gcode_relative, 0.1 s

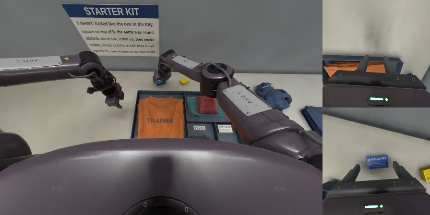R 681 3 52, 35 12 -93, 31 -95 0, 98. L 425 236 150, 8 1 -100, 100 -3 8, 44. Base. Head 0 63. Camera 120 2 694, 45 0 -89, 0 -100 0

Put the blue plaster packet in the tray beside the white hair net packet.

T1 G91 G1 X2.1 Y0.5 Z-5.1
